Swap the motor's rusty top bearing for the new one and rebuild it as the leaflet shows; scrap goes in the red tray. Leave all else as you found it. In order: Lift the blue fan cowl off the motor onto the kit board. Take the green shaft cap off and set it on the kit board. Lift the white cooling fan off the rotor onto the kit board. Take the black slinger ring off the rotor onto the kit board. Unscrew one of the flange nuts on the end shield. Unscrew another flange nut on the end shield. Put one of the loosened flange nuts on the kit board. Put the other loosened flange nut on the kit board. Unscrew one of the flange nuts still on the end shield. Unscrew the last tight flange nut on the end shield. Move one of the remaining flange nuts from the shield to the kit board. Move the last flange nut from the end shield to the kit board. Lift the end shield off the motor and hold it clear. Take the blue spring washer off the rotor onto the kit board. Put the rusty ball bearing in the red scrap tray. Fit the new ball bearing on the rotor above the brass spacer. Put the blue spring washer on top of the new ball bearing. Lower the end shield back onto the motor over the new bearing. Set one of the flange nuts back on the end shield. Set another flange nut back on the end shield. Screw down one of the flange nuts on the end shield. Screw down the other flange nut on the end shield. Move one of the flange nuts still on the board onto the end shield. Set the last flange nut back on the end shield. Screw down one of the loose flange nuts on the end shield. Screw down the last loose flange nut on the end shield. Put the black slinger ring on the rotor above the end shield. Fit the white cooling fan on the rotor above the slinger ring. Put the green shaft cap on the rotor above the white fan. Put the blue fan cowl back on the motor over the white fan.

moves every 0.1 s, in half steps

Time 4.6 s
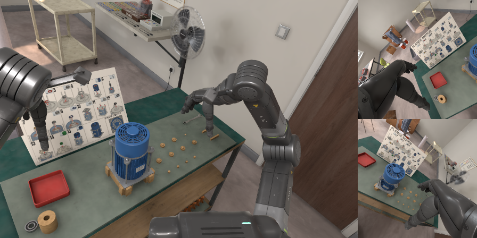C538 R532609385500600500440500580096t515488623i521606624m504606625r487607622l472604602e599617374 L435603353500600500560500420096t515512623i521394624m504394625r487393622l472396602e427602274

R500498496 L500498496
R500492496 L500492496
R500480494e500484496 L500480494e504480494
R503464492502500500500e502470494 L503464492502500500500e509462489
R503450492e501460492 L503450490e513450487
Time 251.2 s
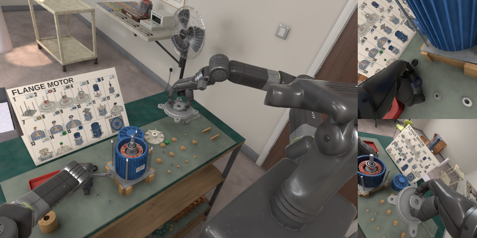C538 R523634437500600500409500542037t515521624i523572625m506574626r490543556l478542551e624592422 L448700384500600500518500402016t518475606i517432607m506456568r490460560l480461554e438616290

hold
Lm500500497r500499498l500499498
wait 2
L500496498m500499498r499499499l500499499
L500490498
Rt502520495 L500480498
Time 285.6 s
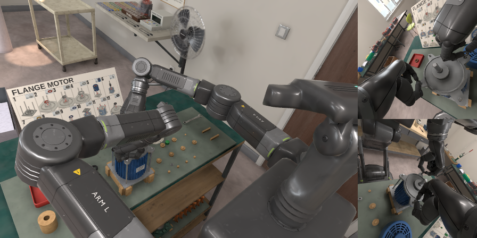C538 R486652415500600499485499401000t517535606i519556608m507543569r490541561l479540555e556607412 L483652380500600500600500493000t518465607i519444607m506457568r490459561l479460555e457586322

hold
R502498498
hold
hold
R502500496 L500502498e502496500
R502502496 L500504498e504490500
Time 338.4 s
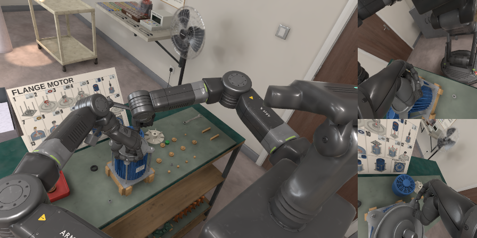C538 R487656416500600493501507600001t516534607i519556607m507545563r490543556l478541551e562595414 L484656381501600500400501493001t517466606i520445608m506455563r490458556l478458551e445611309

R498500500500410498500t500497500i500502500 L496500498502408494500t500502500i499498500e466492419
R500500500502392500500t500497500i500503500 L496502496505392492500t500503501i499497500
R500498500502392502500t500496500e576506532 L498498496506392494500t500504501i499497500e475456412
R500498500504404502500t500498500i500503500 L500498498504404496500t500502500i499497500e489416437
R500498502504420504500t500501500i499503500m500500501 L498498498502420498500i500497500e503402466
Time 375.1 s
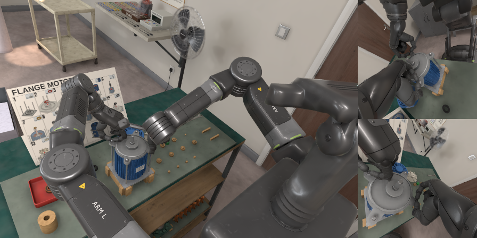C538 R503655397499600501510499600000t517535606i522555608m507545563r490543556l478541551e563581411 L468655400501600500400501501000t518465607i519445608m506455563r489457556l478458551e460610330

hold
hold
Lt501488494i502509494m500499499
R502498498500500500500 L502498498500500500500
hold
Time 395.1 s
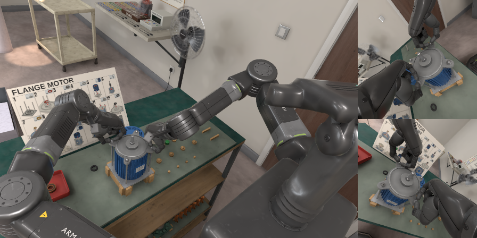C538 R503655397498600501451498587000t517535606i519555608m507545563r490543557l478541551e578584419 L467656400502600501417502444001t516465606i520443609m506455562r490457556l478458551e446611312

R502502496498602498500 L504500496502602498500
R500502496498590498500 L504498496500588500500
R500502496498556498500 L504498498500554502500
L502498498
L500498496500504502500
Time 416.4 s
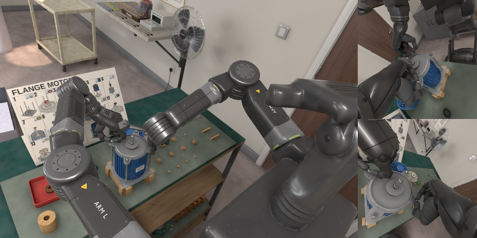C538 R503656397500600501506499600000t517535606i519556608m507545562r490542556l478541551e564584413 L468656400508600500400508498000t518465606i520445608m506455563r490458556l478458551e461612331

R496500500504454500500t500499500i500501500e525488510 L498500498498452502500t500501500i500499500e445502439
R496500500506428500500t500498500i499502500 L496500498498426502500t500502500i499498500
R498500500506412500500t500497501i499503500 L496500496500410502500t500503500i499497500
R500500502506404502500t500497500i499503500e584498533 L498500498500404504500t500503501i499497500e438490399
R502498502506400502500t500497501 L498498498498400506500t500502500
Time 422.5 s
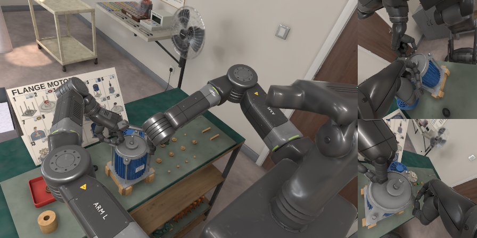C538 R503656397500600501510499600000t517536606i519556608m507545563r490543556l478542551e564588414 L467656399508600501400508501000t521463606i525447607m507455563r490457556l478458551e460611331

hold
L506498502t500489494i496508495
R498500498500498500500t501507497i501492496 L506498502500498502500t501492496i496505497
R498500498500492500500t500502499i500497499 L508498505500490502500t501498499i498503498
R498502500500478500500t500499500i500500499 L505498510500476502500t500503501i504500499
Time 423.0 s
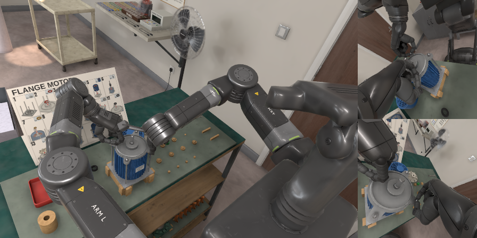C538 R503656397500600501507499600000t517536606i518557609m507545563r490543556l478542551e564588414 L467656399507600501400507497000t520460604i522449607m507455563r490457556l478458551e459611330

R498502502502448500500t500497500i500501499 L503498510498448500500t499505502i504498500
R500500502506420500500t501497501i500502500e554486522 L501498508498422500500t499505501i503497500
R502498502506408500500t501496501i500503500 L504498504498408502500t500504501i502497501e433496402
R504498502506404502500 L504498504498402504500t499505500i500492501m500501504r500501502l500501501
R504500502504402504500t500497500i500502500m500500501 L502498500496400506500t499502500i495491501m500502507r500502506l501502505e458464420
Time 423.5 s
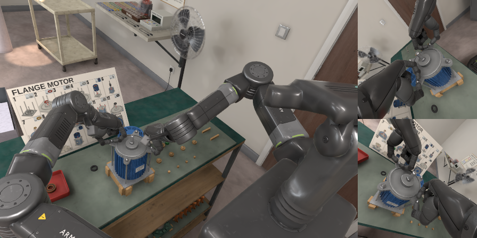C538 R502656397497600505439495579006t518532606i518560608m507545563r490543556l478542551e578586420 L467656400504600503427505432003t519467606i526443607m507456565r490457557l478459551e445611310

R504498500504408502500 L502498498496408504500i493491501m500502507r500501504l500502504e474442442
R502496500502416502500t499499500 L502498496496416502500i492493501m499500506r500503504l501502504
R498498498500422502500t499501500i499501500 L500496496496422502500t499500500i495498500m499499505r500502504l501501504
R498500500498428502500t500502500e548494502 L498498496496428502500i498502500
R498500498498434500500i499502501 L500496498496434502500i500503500m500500502
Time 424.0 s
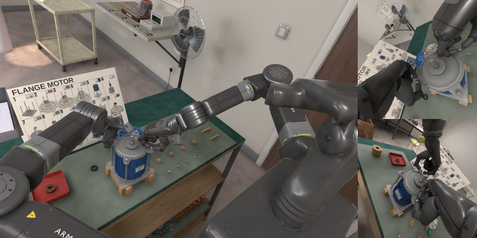C538 R502656398494600502402493519005t517532606i518559607m507545564r490543556l478542551e597588424 L466656400500600500489500401006t518467606i518436608m506456573r490461564l479461558e442596301

R498498498500440500500 L500498496496438500500r500500502l500500502e511470513
R498500498500440500500i499503502 L500498496496440500500i500502500r500499502e505500512
R498500500500442500500 L500498498496442500500e503524518
R498500498500442500500e505558514 L500498498496440500500
R498500496500442500500e499588518 L500498498496442498500
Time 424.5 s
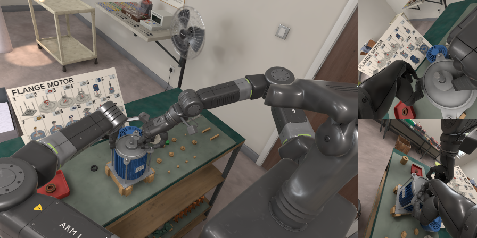C538 R501656397494600499404494473005t517533606i518560608m507545564r490543556l478542551e600590425 L466656399501600497535497407005t518467606i518438608m506457574r490460566l479461560e444595305

R500500496500440500500e491598515 L500498498496440498500e510496521
R500500496502424496500e463602507 L500498496494426498500
R500500496504404494500 L500498494496406498500
R500502494504390494500 L502500494496390498500e550490576
R499500492506382494500r500499501l500500501 L502500494498382500500
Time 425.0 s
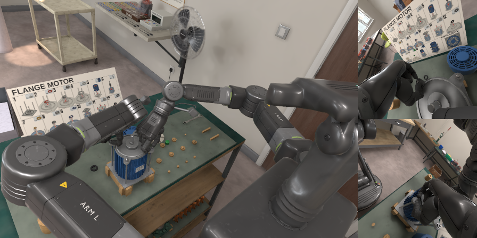C538 R501656397498600498455497411006t517533606i518562609m507545564r490543556l478542551e589610426 L466656399507600498593492464005t518467606i518438608m506457574r490460566l479461560e451593317

R501498490506406496500i500500499m500499503r500498502l501498502 L504496494498408502500
R502496494504452496500r500498502 L502496494500456502500
Rm500499504r500498502l501499503 L502498496500488500500t500501501
R502498496m500500505r500498503l500499503
Ri500499500m499500506r500499505l500499503
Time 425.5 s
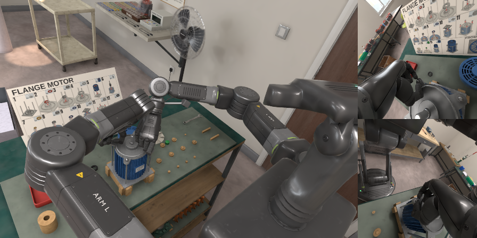C538 R501656396500600500485500401005t517532606i518562608m507544569r490540560l478539554e577611423 L467656398507600500600493494005t518467606i518438608m506457574r490460566l479461560e457594325

Rr500500505l501498503
Rr500500503
R500498500m500500502r500500502l501500502
Rr500500502
R500498498
Rr500500502l500500501
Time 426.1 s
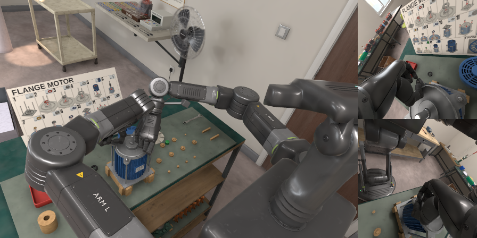C538 R501656396500600500485500401005t517532606i518562608m506543574r490540565l479538558e577611423 L467656399507600499600493494005t517468606i518438608m506457574r490460566l479461560e457594325

Rl500500501
hold
Rt500503500i500496500l500501501 Lt500497500i500504500
Rt500505500i500495500 Lt500495500i501505500
Rt500504500i501495500 Li500501499
Rt500498500i501495500 Lt500501500i500502499
Rt500498499i500499499 Lt501497497i501506496m500500499r500500499l500500499
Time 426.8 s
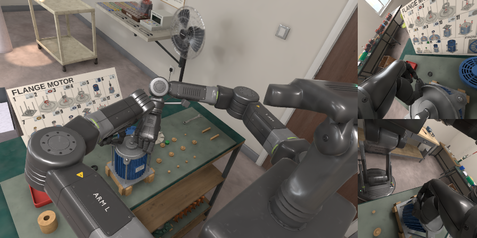C538 R501656396500600500485500401001t517535607i519557609m506543574r490540566l478539559e577611423 L467656399507600499600493494003t517465607i518438609m506457574r490460566l479461560e457594325

Rt501503497i501496497m500500499r500501499l501500499 Lt501494496i502511495m500500497r500500497l501500497
Rt501508496i501492495m500500497r500500497l501500497 Lt501491495i502512493
Rt501510495i502490494 Lm500500497r500500497l501499497
Rm500500497r500500497 Lt501490496i502512494m500500497r500500497l501500497
Rt501510496i502490495m500500497r500500497l501500498 Lm500500497r500500497l501500498
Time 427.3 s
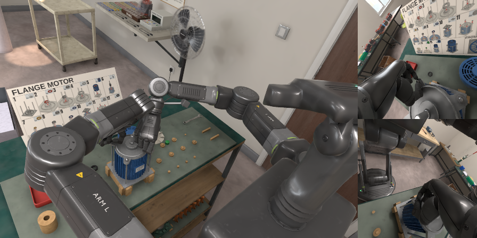C538 R501656396500600500485500401000t517535605i519556607m506543571r490540563l479539557e577611423 L467656398507600499600493494003t517465606i518439608m506457570r490460562l479461556e457594325

Rm500500497r500500497l501501498 Lt501490495m500500497r500500497l500500498
R502498498t501510495m500500497r500500497l500500498 L502498498m500500497r500499497l500500498
R502498500498522502500i502490494m500500497r500500497l500500498 L500498498500522500500m500500497l500500498
R504500502496568504500 L500498500500568500500m500500497r500499497l500499498
R506500502494602504500m500500497r500501497l500501498e598496524 L502498502500602500500e453500438
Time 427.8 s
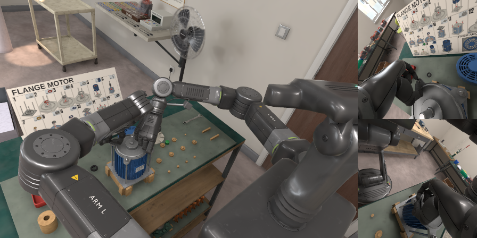C538 R501656397499600499465499406000t518535606i521556608m506544566r490540559l479539554e583612424 L466656398507600498596493474002t518465606i518440609m506457565r490459558l479460553e454594321

R506500502494608506500 L502498502502608502500i503512493m500499498r500499498l500499499
R506498500494602506500e583460511 L504498502504602502500t501491496l500499499e461508439
R506498498496590506500m500501498r500501499l500501499 L502500502504590502500t501491496i502509495m500499499r499499499
R504498498498578504500 L502500502506578502500r499499499l500499499
R504500498500572502500 L504500500506570502500e483504465
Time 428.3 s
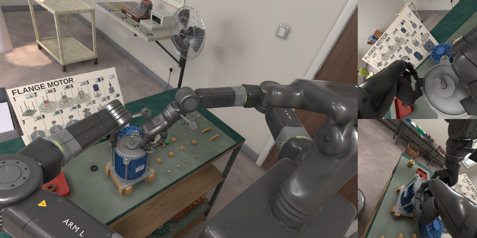C538 R501656397494600498407494464000t517536606i521556608m506544563r490541557l478541552e601603427 L466656399502600496544496410000t517464605i520443607m506455563r490458556l478459551e445596306

R504500496500570500500t502510495m500501500r499501499l500501499e506456496 L504500500506570500500
R504500496500570500500 L504500500504570500500
R504500496500572500500 L504500500506572500500
R504498496500574502500 L504500500506574498500
R502498496500576500500e450494496 L504500500506576498500e496536500
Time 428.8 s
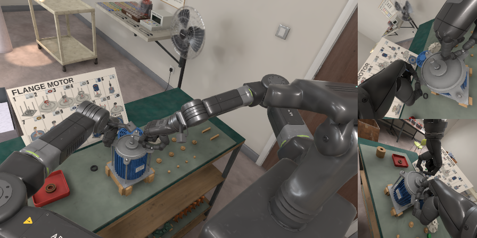C538 R502656398494600502404493526000t517536606i521556608m506545563r490542556l478542551e599598426 L466656400500600501482501402000t517464606i519443607m506455563r490458556l478458551e441601301

R502500496500578500500 L504502500506576498500
R502500496500580498500 L504502498504578498500
R502500496498586498500e411488481 L504502498502586496500
R500500496496596496500 L506502498502596496500
R500498496496600496500 L506502498502600496500e551520592
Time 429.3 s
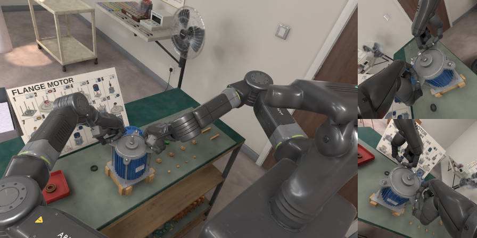C538 R503656397497600503446496584000t516535606i521555608m506545563r490542556l478542551e580596422 L467656400504600504421505439000t518464606i519443607m506455563r490458556l478458551e445611310

R500498496496596496500t504511495r500501500e407490463 L506502498500596496500t502490495r500499500
R500500496494588498500e423464458 L506502498498590500500
R502500496496572498500e441452459 L506502496498572500500
R500498498498540498500 L506502494498542502500
R500498498500514500500
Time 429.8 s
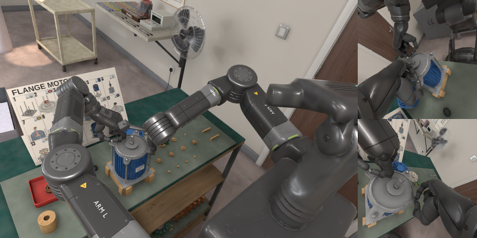C538 R503656397500600500508500600001t515535606i521556608m506545563r490543556l478542551e564589414 L467656401508600501400508500000t520465606i519443608m506455563r490457556l478458551e461611331

hold
hold
R500500498500492498500t505509495i499491494 L504502496498492500500t500492496i501507496
R500500500502480498500t502504498i499497498 L502502496498480500500t500497499i500503499
R500500500504452500500t500499500i501500500 L502502496500452502500t500501500i500499500
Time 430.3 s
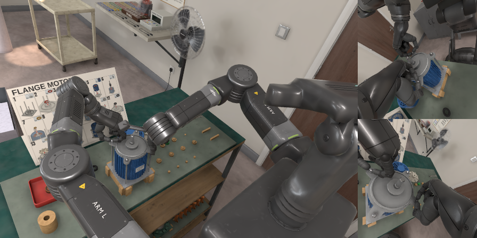C538 R503656397500600500504500600001t516535606i519556608m506545563r490543556l478542551e565589414 L467656400507600501400507495001t519465606i519443607m506455563r490457556l478458551e459611329

R498498500506424500500i502501500e552486522 L500502496500424502500e423508404
R498498500506408502500t499498500i501502500 L500500496498406502500t501502500i500497500
R500498500506402502500t500497501i501503500e586496531 L498498496498400502500t501503501i500497500
R502498500506402504500t500496500i501503500 L500498496498400504500t500502500
R502498502504408504500t500498500i500504500m500500501r500500501l500500501 L500496496498408502500t499500500i499498500m500501505r500502503l500501504e473444440
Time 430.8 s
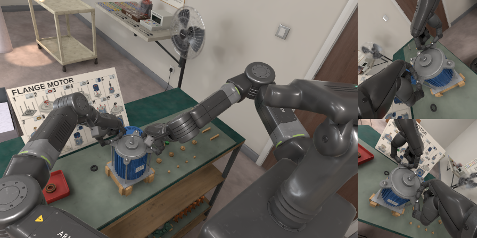C538 R502656397497600504433495574005t515531606i522558607m506545563r490543556l478542551e583587421 L467656400503600503432504427005t520468606i519440607m506455563r490457556l478458551e443609306

R502498500502418504500t500501500 L502496496496416502500t498500500m500502507r500503504l500501503
R500498500500424502500t500501500i499504501 L498496498496422502500m500502508r500501505l501502506
R500500500500428500500i500503501e554498504 L500502496496428502500m500500506r500501503l500500503
R498500500500434500500e534482497 L500498496496434502500m500499504l500499503
R500500498498440500500 L500498496496438500500m500500502r500500502l500500502
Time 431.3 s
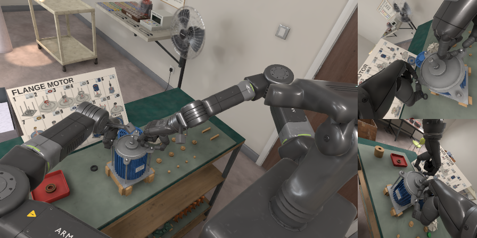C538 R502656397493600502402493516007t515532606i521562607m506545564r490543557l478542552e598587424 L467657400500600500492500400005t518468606i518439607m506457573r490460561l478460556e443594301

R500500498498440500500 L498496498496440500500m500499502r500500502e507494515
R498500498500440500500 L500498498494440500500r500500502e503522518
R496500498502442500500i500500501e503550512 L500498498496440498500r500500502l501500501e504526524
R498500498500442500500e501586518 L500498496496442498500r500500502l501500501
R502500498500442500500i500499501e495594516 L500498496496442500500r500500502
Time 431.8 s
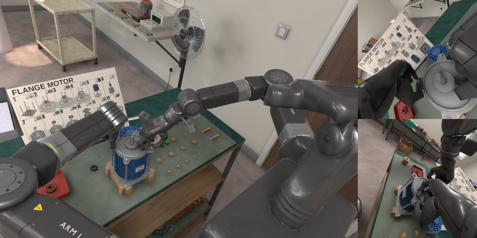C538 R501656397494600498406493466007t515532606i521562608m506545564r490543557l478542552e600595426 L466657399502600497543496410006t518468606i518439607m506456574r490460564l479460559e444595306

R502500496502428498500e469598508 L502496496496428500500l500501501
R500502494504408496500e440592499 L502498496496408498500r500500501
R498500494504392494500t501500500i499500499m500499503r500499502l501498502 L502500496498394498500
R498498494506382494500i498500499m500499505r500498504l500499503 L502502494498384498500
R501496492506400496500m500500506r500499503l501498505e403498478 L502498494498402500500
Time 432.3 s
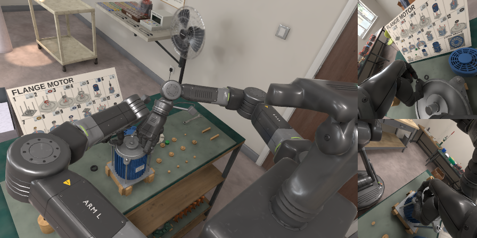C538 R501656397499600498461497408007t516531606i520562608m506544566r490541559l478541553e584612425 L466656399507600499595493469006t518468606i518439607m506456574r490460566l478461560e453593321

R500496494504442498500t501501500i498500500m500500506e445494486 L504498494498444500500e529502538
Rm500499505r500500502l500500502
Ri499500500l500500502
Rt501500500r500500502
R500500498m500500501r500500502
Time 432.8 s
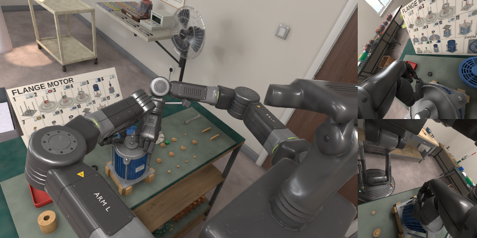C538 R501656396500600499485499401005t517532606i518562608m506543573r490541562l478540558e578612423 L467656398507600499600493494005t518468606i518439607m506456574r490460566l478461560e457594325

Rt500505500i500495500r500499504l501499502 Lt500495500i500504500
Rt500505500
Ri500495500 Li500504500
Rt501497500i501494500 Lt500503500i501505500
Rt501499499i501497498 Lt500502499i500501499
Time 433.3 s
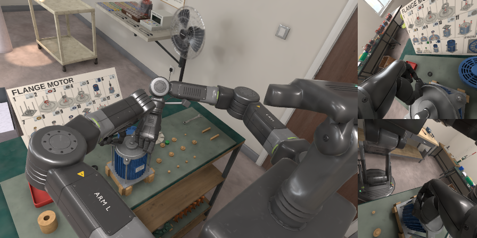C538 R501656396500600499485499401001t517535607i518558609m506543574r490540566l479539560e577612423 L467656399507600499600493493001t517465607i518442608m506456574r490460566l478461560e457594325

Rt501502498i501496497m500500498r500501498l500501498 Lt500498498i500503498m500500498r500500498l501500498
R502500500500522500500t500504497i501496496m500500497r500500497l501500497 L500500498500522500500i500502498m500500497r500500497l501500497
R502500502496568502500t500504499i500496499m500500497 L500498500500568500500i500503499m500500497
R502500502494602504500t500504499i500496499m500500497r500500497l500500497e597494522 L498498500502602500500m500500497r500500497l500499498e453500436
R504500502494608506500m500500497r500500497l500500498 L500498500502606502500m500500497r500499498l500499498
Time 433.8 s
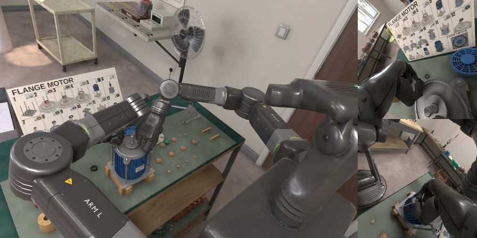C538 R501656397499600497448497415000t517535605i519556608m506543570r490540563l479539557e588611425 L466656399506600497589493455000t517465605i519444607m506456571r490460563l479461557e452593318

R504500502496600506500t501504499i501496498m500500497l500501498e583460511 L500500500504600502500t501497500r500499498e461508439
R504500500498588504500i501495497m500500497r500501498l500501498 L502500502504588502500i501504498m500500498
R504500500498578504500t502505498r500501498 L502500500504578500500t500496499i501505498m500500498r500499498l500500499
R504500498500570502500t502506497i501494497m500501498r500501498l500501498 L502502500504570500500t500495498i501506497m500500498l500499498e481508462
R504500498500570500500e506460496 L502502500506570500500m500500498r500499498
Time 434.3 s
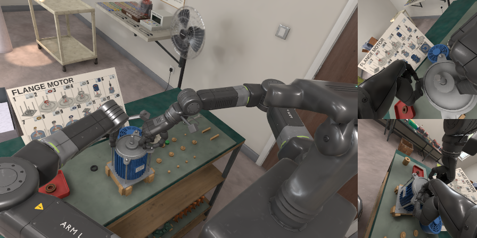C538 R501656398494600499404494474000t516535606i519556607m507544566r490541559l478540554e602601427 L466656400501600496533496406000t518464606i519443608m507456567r490458560l478460554e444596305

R504502496500572500500t503508497i502493497m500501498r500501498l500501498 L502502498506570500500t500494498i501507497m500500498r500499498
R504502496500572500500 L502502498506570498500
R502502494502574500500i501493497m500500498r500501498e464490497 L502502498506572498500t500493497i502508496m500499498r500499498l500500498
R502502494502576500500 L502502498506574498500e496536500
R502502496500578500500 L502502498506576496500
